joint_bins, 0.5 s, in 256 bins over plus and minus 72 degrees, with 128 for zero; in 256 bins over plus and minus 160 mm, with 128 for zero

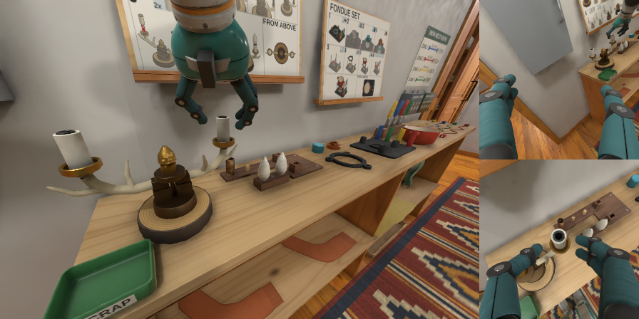R joints 111 54 -95 126 -114 91 37, 462 -160 1020, 56 -31 -77, -50 -87 -1, 51, tips 0 -35 145, 12 33 147, -12 33 146. L joints -4 31 99 133 -58 104 -131, 169 443 1155, 88 -43 -20, -47 -78 -41, 126, tips 0 75 145, 12 -74 147, -12 -74 147. Torso joints 483. Base. Head -29 25. Camera 189 -45 1072, 79 -45 -42, -49 -87 0

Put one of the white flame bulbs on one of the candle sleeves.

121 159 133 132 148 94 55 104 128 128 128 128 128 128 128 128 128 128 128 128 128 128 128 128 255 128 128 128 128 128 128 128 128 128 128 128 128 128 128 128
